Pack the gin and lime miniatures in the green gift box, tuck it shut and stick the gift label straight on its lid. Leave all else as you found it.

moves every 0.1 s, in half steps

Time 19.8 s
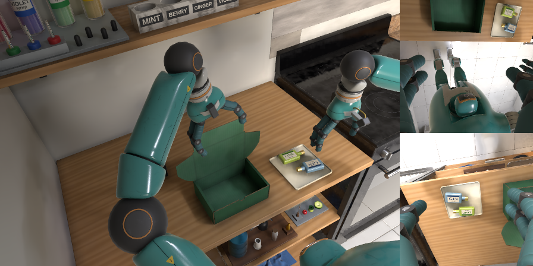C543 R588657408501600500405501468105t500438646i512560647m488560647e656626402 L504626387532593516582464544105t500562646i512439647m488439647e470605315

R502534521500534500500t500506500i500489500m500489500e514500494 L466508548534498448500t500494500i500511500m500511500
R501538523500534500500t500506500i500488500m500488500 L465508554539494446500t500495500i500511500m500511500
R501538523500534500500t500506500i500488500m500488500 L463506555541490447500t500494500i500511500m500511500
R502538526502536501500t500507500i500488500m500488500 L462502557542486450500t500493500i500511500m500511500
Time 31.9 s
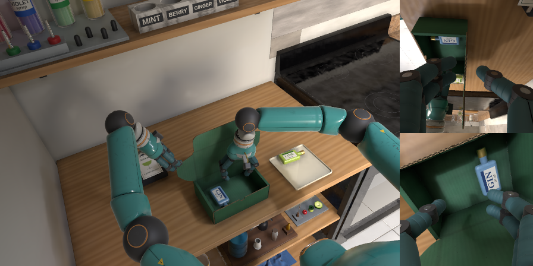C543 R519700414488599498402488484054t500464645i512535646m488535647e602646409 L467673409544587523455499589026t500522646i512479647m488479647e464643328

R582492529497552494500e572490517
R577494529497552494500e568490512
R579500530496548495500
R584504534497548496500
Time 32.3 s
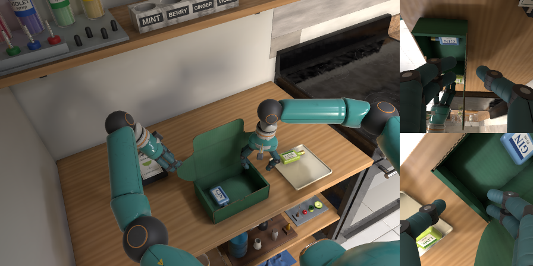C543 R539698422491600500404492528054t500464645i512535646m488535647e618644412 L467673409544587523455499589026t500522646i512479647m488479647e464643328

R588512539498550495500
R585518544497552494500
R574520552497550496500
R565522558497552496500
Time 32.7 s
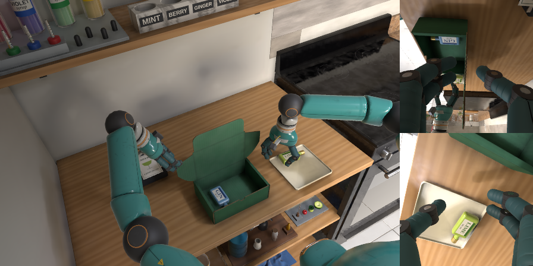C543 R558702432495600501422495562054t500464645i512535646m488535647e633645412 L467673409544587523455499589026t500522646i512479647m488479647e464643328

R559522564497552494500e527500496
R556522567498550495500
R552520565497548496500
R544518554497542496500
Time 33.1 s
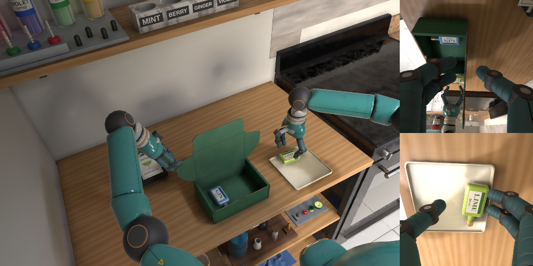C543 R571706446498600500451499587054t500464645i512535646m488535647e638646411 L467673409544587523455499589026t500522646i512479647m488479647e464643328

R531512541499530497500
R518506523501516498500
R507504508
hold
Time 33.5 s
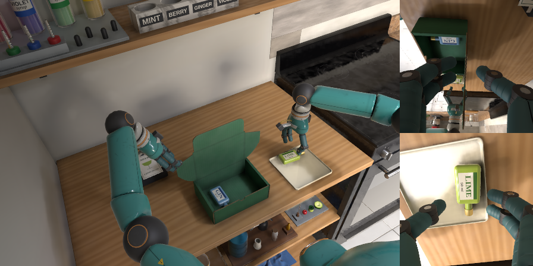C543 R575708451500600500465500594054t500464645i512535646m488535647e638647411 L467673409544587523455499589026t500522646i512479647m488479647e464643328

hold
hold
R501522503
R502542505500502500500
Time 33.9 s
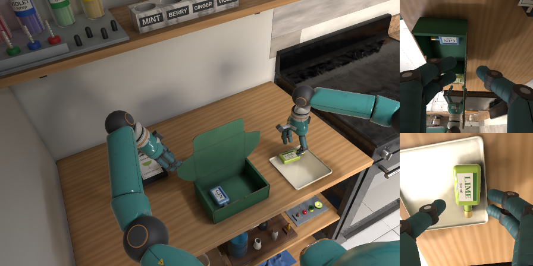C543 R575710452500600500465500594054t500464645i512535646m488535647e638648411 L467673409544587523455499589026t500522646i512479647m488479647e464643328

R502546505
R500538504
R501536503
R500532500
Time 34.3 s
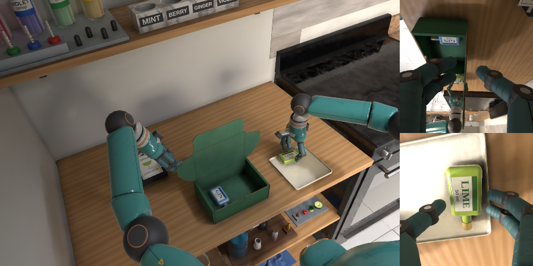C543 R576720453500600500466500594054t500464645i512535646m488535647e638653411 L467673409544587523455499589026t500522646i512479647m488479647e464643328

R501520498
hold
hold
Rt500504500i500496500m500496500
Rt500511500i500488500m500488500
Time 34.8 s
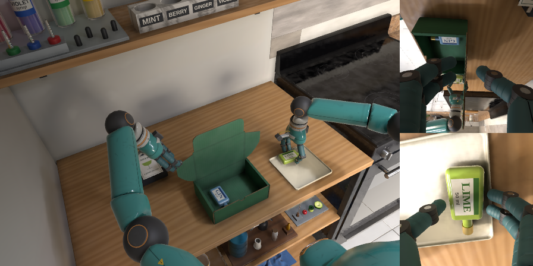C543 R576722452500600500466500594053t500464645i512535647m488534647e638654411 L467673409544587523455499589026t500522646i512479647m488479647e464643328

Rt500511500i500488500
Rt500503500i500497500m500497500
Rt500508498i500496498m500495498
Rt500514496i500491497m500491497
R500496500t500515496i500490497m500490497
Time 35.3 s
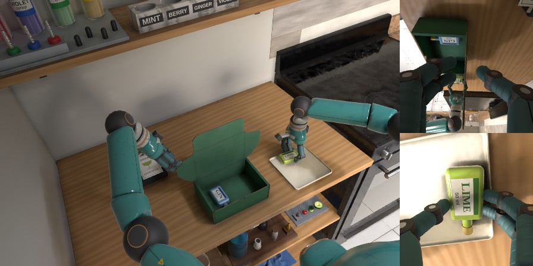C543 R576722452500600500466500594041t500470645i512529646m488529646e638654411 L467673409544587523455499589026t500522646i512479647m488479647e464643328

R498472499t500516495i500488497m500488497e500480500
R496448498500498500500
R490446488500486500500t500515496
R482460475500472500500
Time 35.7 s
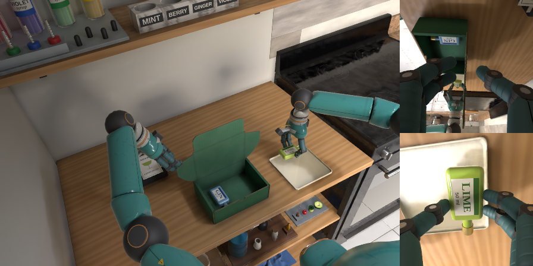C543 R574712451500600500459500591041t500471645i512529646m488529646e638649411 L467673409544587523455499589026t500522646i512479647m488479647e464643328

R471468465500460500500
R464468457501452498500
R462470451501448498500
R462468451500446500500
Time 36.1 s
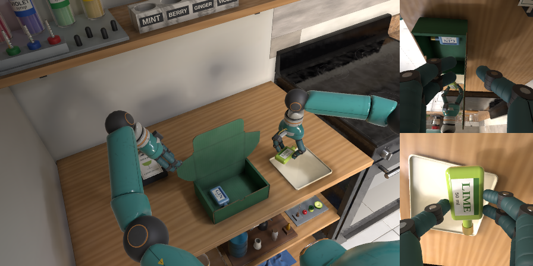C543 R567705441500600501428500570041t500471645i512529646m488529646e635647412 L467673409544587523455499589026t500522646i512479647m488479647e464643328

R462470456500446500500e481482502
R461474457500446500500
R460478459500446500500
R459478461500448500500
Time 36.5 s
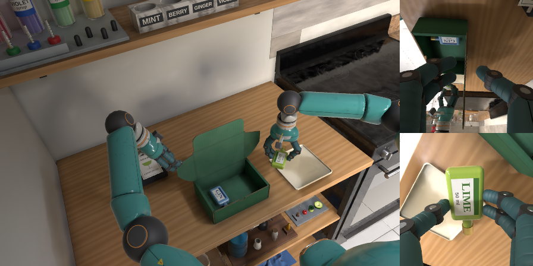C543 R559701433500600501408500540041t500471645i512529646m488529646e631644412 L467673409544587523455499589026t500522646i512479647m488479647e463643328

R453482460500448500500
R444486460500446500500
R440490464502446501500
R440496469502448501500
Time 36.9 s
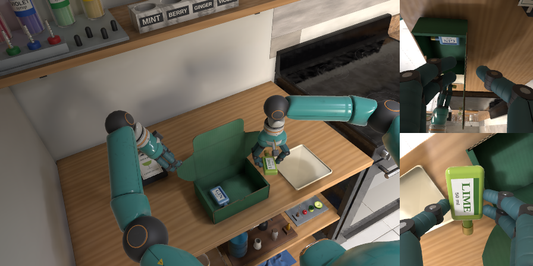C543 R547697424500600501400500499041t500471645i512529646m488529646e621644412 L467673409544587523455499589026t500522646i512479647m488479647e464643328

R442500472500448500500e446496492
R442502477500450500500
R435504478502460501500
R427510476502472501500 L500504500498500499500
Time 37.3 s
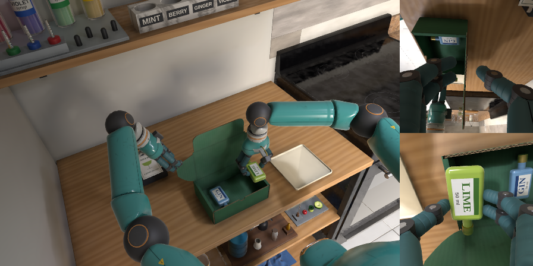C543 R531698418499600501408500461041t500471645i512529646m488529646e608644410 L467673409544587523455499589026t500522646i512479647m488479647e464643328

R430508479502482501500 L500500500
R440508485500490500500
R466504492
R490500497
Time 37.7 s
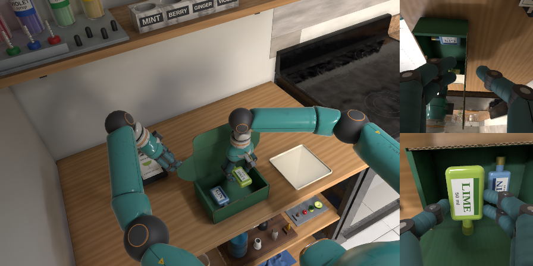C543 R521700415500600501411500455041t500471645i512529646m488529646e595645406 L467673409545587523455500589026t500522646i512479647m488479647e464642328

hold
hold
R500522500
R500544500
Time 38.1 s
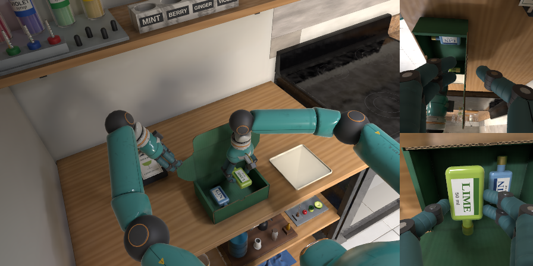C543 R521703415499600501411500455041t500471645i512529646m488529646e596646406 L467673409545587523455500589026t500522646i512479647m488479647e464642328

R501558498
R500562500e501528503
R500564500e500526500
R500558500
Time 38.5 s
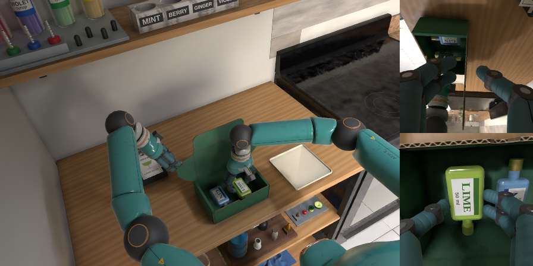C543 R521717415499600501411500455041t500471645i512529646m488529646e596653406 L467673409545587523455500589026t500522646i512479647m488479647e464643328

R498542499
R501532498
R500514500
hold
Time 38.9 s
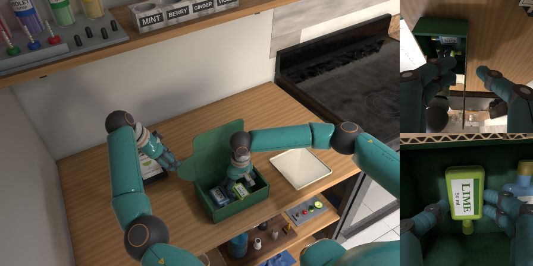C543 R521722415499600501411500455041t500471645i512529646m488529646e595657406 L467673409545587523455500589026t500522646i512479647m488479647e464643328

hold
Rt500512497i500491498m500491498
Rt500504499i500497499m500497499
Rt500499500i500501500m500501500
Rt500498500i500502500m500502500
Rt500497500i500503500m500503500
hold
Rt500498500
Rm500501500
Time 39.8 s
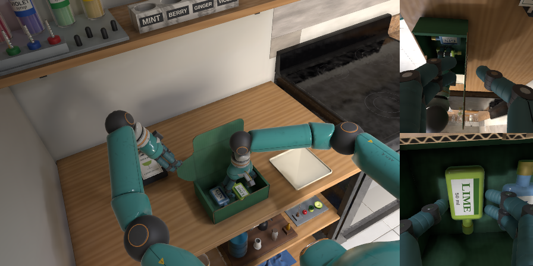C543 R521722415499600501411500455049t500467645i512533646m488533646e595657406 L467673409545587523455500589026t500522646i512479647m488479647e464643328

Rt500499500m500501500
Rt500499500i500501500
R500496500
R500468500
R500434500
R500410500
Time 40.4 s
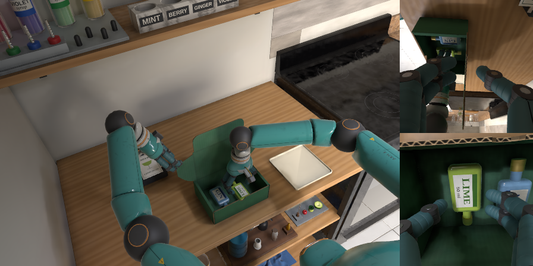C543 R521717415499600502411500455050t500466645i512533646m488533646e596653406 L467673409545587523455500589026t500522646i512479647m488479647e464643328

R506404501500496500500
R524412506502482505500e535452511
R543428513503470511500e564460520
R553442516504462513500
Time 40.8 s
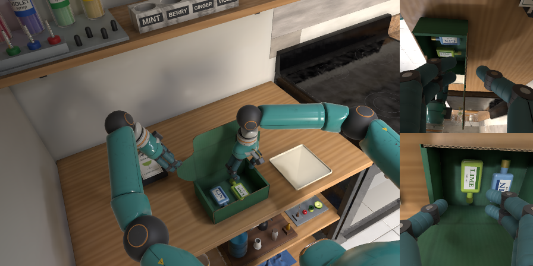C543 R524698416496600502415498447050t500466645i512533646m488533646e603643409 L467673409545586523455500589026t500522646i512479647m488479647e464643328

R554450517506460514500
R543464513503468511500
R528478508502478505500
R513490505501488503500
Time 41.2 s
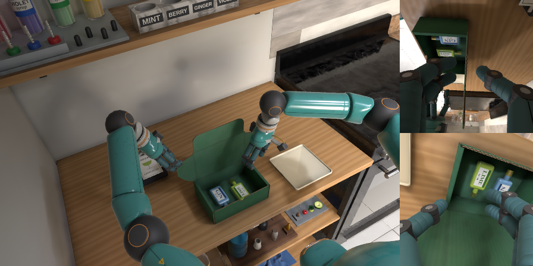C543 R535687419485599503433493426050t500466645i512533646m488533646e617641411 L467673409545587523455500589026t500522646i512479647m488479647e464643328

hold
hold
R500500500
R502498501500500500500t500504500i500496500m500496500
R505494507503490504500t500511500i500489500m500488500
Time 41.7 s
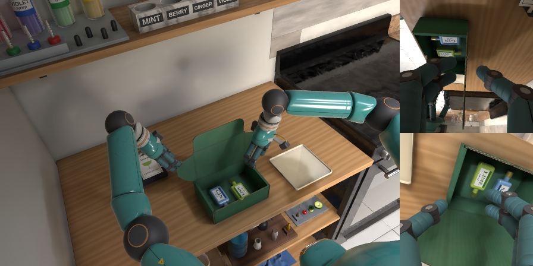C543 R536687420485599503435492425049t500467645i512533646m488532646e618641411 L467673409545587523455500589026t500522646i512479647m488479647e464643328

R508486515503478508500t500511500i500489500
R514478525503466511500t500502500i500498500m500498500 L502502501
R518472534506458514500t500507498i500495499m500495499
R521468538506450519500t500501500i500499500m500499500
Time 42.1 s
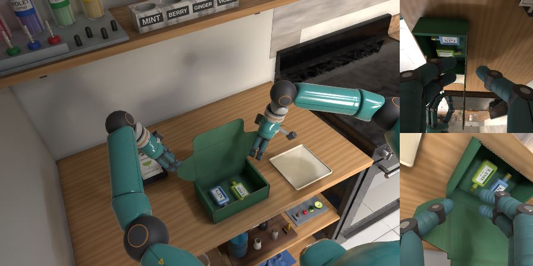C543 R538682425476597501456490411032t500475645i512525646m488524646e624641412 L467673409545587523455500589026t500522646i512479647m488479647e464643328

R522462541508444520500t500507499i500495499m500494499
R524464541508444520500t500500501i500498500m500499500e530500498
R520468544508444520500t500502500i500498500m500497500e521500499
R513478549508444520500t500507498i500494499m500493499 L502502501
